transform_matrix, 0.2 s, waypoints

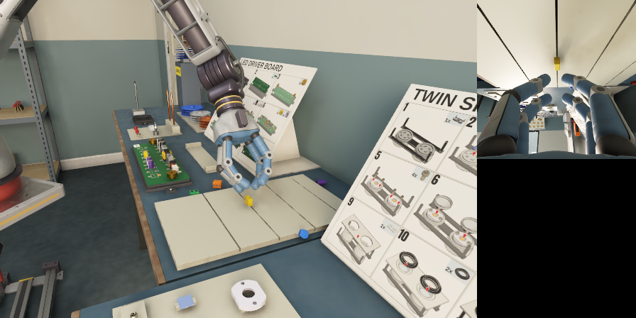R 490 -519 67, -44 -43 -79, 69 -72 1, 16, tips 19 -16 147, 18 16 147, -18 17 146, -18 -16 147. Base. Camera -45 -692 339, 87 32 -37, 35 -94 0
matrix: 0.570 0.693 -0.441 0.490 0.542 -0.721 -0.432 -0.519 -0.618 0.008 -0.786 0.067; gripper: 0.016; thumb: 0.019 -0.016 0.147; index: 0.018 0.016 0.147; middle: -0.018 0.017 0.146; ring: -0.018 -0.016 0.147
base: 0.000 0.000 0.000

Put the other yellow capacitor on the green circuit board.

matrix: 0.565 0.699 -0.438 0.490 0.552 -0.715 -0.429 -0.520 -0.613 0.001 -0.790 0.056
